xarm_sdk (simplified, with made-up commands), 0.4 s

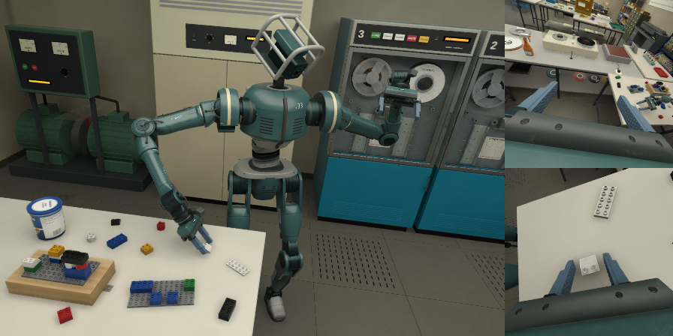R 376 -313 23, 23 56 -79, 93 -37 0, 52. L 330 356 513, 80 -42 -43, -45 -89 3, 110. Base. Camera 1333 -388 818, -87 20 -44, 19 98 7
right.set_servo_cartesian([375.9, -313.0, 22.5, 179.8, -37.5, 68.1])
right.set_gripper_position(403)
left.set_servo_cartesian([330.3, 356.0, 513.2, 176.0, -64.4, -23.4])
left.set_gripper_position(850)
base.move(0.0, 0.0, 0.0)

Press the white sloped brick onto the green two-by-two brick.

right.set_servo_cartesian([374.2, -314.3, 22.1, 179.7, -37.4, 73.2])
right.set_gripper_position(87)
